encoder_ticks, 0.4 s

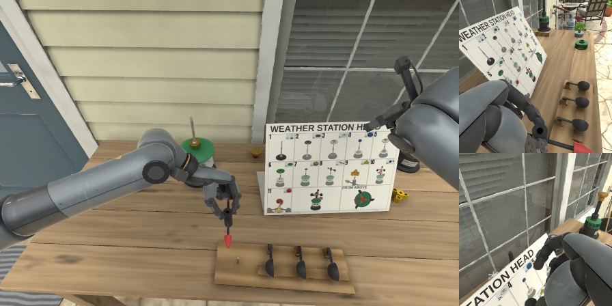R joints 23 68 -13 126 39 -89 115, 595 -324 1082, 46 33 -82, 48 -87 -9, 25, tips 17 18 108, 26 74 109, 6 44 75, -13 40 67. L joints 31 60 -39 132 86 -61 24, 408 36 942, -44 -27 -85, -63 77 9, 5, tips 16 -32 123, 25 -62 124, 6 -45 64, -13 -42 57. Torso joints 644. Base. Head 5 44. Camera 132 7 1403, 72 6 -69, 8 -100 0
2305,2820,1902,3479,2487,1030,3351,25,17,18,108,26,74,109,6,44,75,-13,40,67,2406,2736,1606,3545,3025,1350,2318,5,16,-32,123,25,-62,124,6,-45,64,-13,-42,57,644,0,0,2048,2101,2547

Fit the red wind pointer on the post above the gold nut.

2304,2820,1902,3479,2486,1031,3351,25,17,18,108,27,74,109,6,44,75,-13,41,66,2452,2791,1690,3489,3070,1339,2415,0,20,-48,118,24,-47,119,6,-45,64,-13,-42,57,644,0,0,2048,2101,2547
